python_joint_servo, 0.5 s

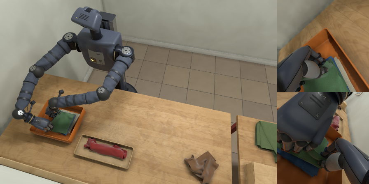R joints 82 23 -89 39 129 -78 -87, 652 -147 48, -1 9 -100, -11 99 9, 0, tips 14 37 125, 21 51 126, 4 52 126, -13 47 122, -28 49 110. L joints 84 -3 -91 61 96 -59 -23, 542 -159 49, -2 14 -99, -10 98 15, 0, tips 16 -39 125, 22 -55 125, 3 -51 127, -12 -47 122, -27 -49 110. Torso joints 616. Base. Camera 868 603 1219, -50 -19 -85, -33 94 -1
right.servo_j([1.430, 0.399, -1.553, 0.686, 2.260, -1.356, -1.522])
right.gripper.move(0.000)
right.move_thumb(0.014, 0.037, 0.125)
right.move_index(0.021, 0.051, 0.126)
right.move_middle(0.004, 0.052, 0.126)
right.move_ring(-0.013, 0.047, 0.122)
right.move_little(-0.028, 0.049, 0.110)
left.servo_j([1.464, -0.053, -1.597, 1.065, 1.677, -1.035, -0.403])
left.gripper.move(0.000)
left.move_thumb(0.016, -0.039, 0.125)
left.move_index(0.022, -0.055, 0.125)
left.move_middle(0.003, -0.051, 0.127)
left.move_ring(-0.012, -0.047, 0.122)
left.move_little(-0.027, -0.049, 0.110)
torso.move(0.616)
base.move(0.000, 0.000, 0.000)

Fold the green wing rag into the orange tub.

right.servo_j([1.426, 0.398, -1.552, 0.679, 2.258, -1.357, -1.528])
right.move_thumb(0.017, 0.055, 0.118)
right.move_index(0.020, 0.040, 0.122)
right.move_middle(0.004, 0.047, 0.124)
right.move_little(-0.028, 0.050, 0.109)
left.servo_j([1.462, -0.062, -1.600, 1.055, 1.674, -1.038, -0.402])
left.move_thumb(0.017, -0.056, 0.118)
left.move_index(0.021, -0.048, 0.123)
left.move_middle(0.005, -0.043, 0.123)
left.move_ring(-0.012, -0.046, 0.122)
